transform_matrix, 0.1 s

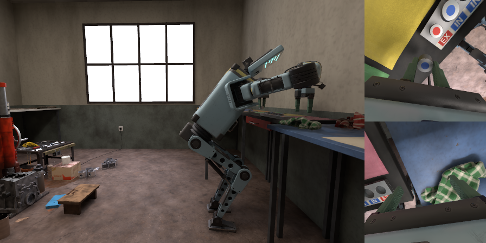R 423 -264 869, 0 0 -100, 0 -100 0, 110. L 370 268 878, 0 0 -100, -90 -44 0, 34. Base. Camera -177 -1365 921, -9 99 -11, 100 9 0
right matrix: 1.000 0.000 -0.001 0.423 0.000 -1.000 -0.001 -0.264 -0.001 0.001 -1.000 0.869; gripper: 0.110
left matrix: 0.439 -0.898 -0.001 0.370 -0.898 -0.439 -0.003 0.268 0.002 0.002 -1.000 0.878; gripper: 0.034
base: 0.000 0.000 0.000

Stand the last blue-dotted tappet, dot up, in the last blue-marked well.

right matrix: 1.000 0.000 0.000 0.423 0.000 -1.000 0.000 -0.264 0.000 0.000 -1.000 0.870
left matrix: 0.383 -0.924 -0.001 0.376 -0.924 -0.383 -0.006 0.219 0.005 0.003 -1.000 0.877; gripper: 0.030
